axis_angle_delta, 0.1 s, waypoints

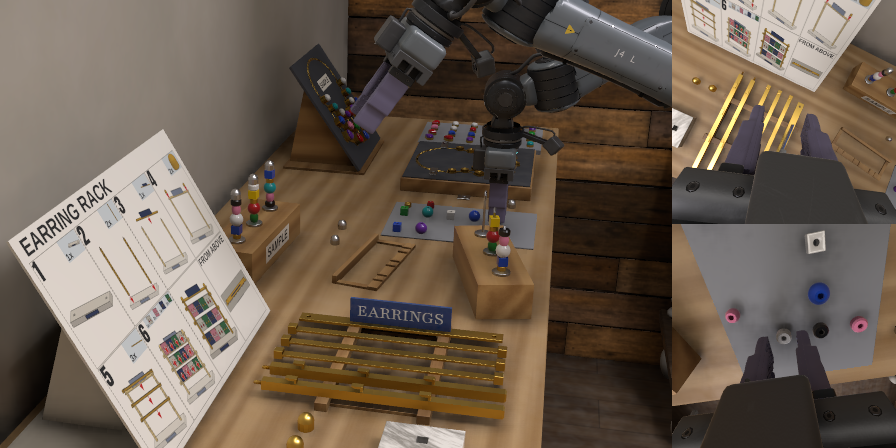R 225 -150 39, 0 0 -100, -12 -99 0, 26. L 431 302 327, 57 8 -82, 14 -99 1, 40. Base. Camera 364 1515 655, 8 -93 -36, -100 -9 1

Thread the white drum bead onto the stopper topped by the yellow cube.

right position: 0.0 0.1 -2.1; rotation: 0.75 -0.66 0.07 0.1
left position: 0.0 0.0 0.1; rotation: 0.54 0.76 -0.37 0.7
base: 0.0 0.0 0.0
